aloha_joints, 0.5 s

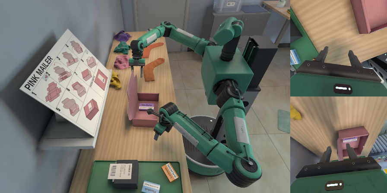R joints 106 31 -95 92 -65 71 -30, 616 -34 989, 2 42 -91, -100 2 -2, 50. L joints 105 84 -97 129 90 -86 12, 446 389 903, 19 -4 -98, -54 -84 -7, 69. Torso joints 495. Base. Camera 448 939 1734, 9 -71 -70, -100 -7 -5
[1.838, 1.460, -1.684, 2.254, 1.579, -1.508, 0.216, 0.63, 1.858, 0.535, -1.655, 1.601, -1.128, 1.232, -0.518, 0.46, 0.495, 0.000, 0.000, 0.000]

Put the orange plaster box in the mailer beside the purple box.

[1.775, 1.669, -1.668, 2.110, 1.596, -1.608, -0.438, 0.63, 1.861, 0.534, -1.653, 1.598, -1.125, 1.236, -0.519, 0.46, 0.493, 0.000, 0.000, 0.000]
